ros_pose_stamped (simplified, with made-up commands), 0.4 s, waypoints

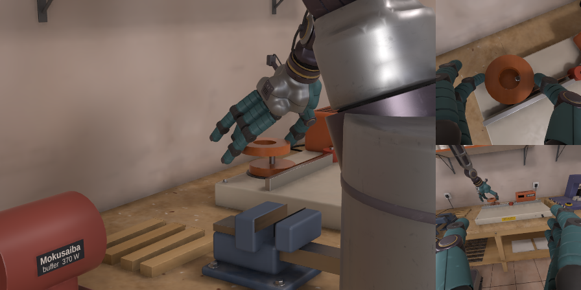R 748 -96 1130, 5 100 -7, 99 -6 -10, 202, tips 0 -119 232, 37 116 235, 0 116 235, -37 116 235. L 570 681 1002, 24 57 -79, 91 -41 -2, 123, tips 0 80 232, 37 -125 232, 0 -72 235, -37 -125 232. Camera -805 -199 1334, 78 59 -21, 60 -80 -2
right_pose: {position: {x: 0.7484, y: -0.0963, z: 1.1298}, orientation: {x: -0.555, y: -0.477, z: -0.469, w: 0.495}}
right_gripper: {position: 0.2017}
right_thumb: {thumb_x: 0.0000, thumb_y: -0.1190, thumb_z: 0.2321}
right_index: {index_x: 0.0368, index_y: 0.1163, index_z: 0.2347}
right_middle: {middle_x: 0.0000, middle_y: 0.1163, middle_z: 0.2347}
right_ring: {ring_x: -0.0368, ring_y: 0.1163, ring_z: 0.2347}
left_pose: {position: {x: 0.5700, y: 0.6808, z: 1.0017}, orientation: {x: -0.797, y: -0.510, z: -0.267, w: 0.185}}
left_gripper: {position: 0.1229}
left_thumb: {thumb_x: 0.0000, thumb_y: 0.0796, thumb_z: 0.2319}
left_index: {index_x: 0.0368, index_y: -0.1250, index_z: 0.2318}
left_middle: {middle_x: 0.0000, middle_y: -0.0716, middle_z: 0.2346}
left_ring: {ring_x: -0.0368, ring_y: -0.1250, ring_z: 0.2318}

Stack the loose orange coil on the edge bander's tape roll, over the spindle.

right_pose: {position: {x: 0.7482, y: -0.0965, z: 1.1298}, orientation: {x: -0.554, y: -0.477, z: -0.469, w: 0.495}}
left_pose: {position: {x: 0.6009, y: 0.6670, z: 1.0013}, orientation: {x: -0.803, y: -0.498, z: -0.275, w: 0.178}}
left_gripper: {position: 0.1079}
left_thumb: {thumb_x: 0.0000, thumb_y: 0.0555, thumb_z: 0.2309}
left_index: {index_x: 0.0369, index_y: -0.1246, index_z: 0.2319}
left_middle: {middle_x: 0.0000, middle_y: -0.0357, middle_z: 0.2297}
left_ring: {ring_x: -0.0369, ring_y: -0.1246, ring_z: 0.2320}
